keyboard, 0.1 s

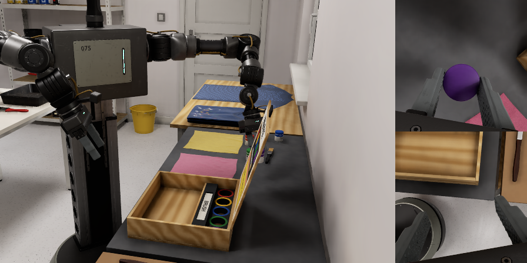R -274 418 1002, 47 88 6, 11 1 -99, 80. L 246 555 1355, 20 91 -37, -89 1 -46, 41. Base. Camera 693, 1 34 94, 100 -2 0

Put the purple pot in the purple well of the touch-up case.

L> a19 s14 q1 x5
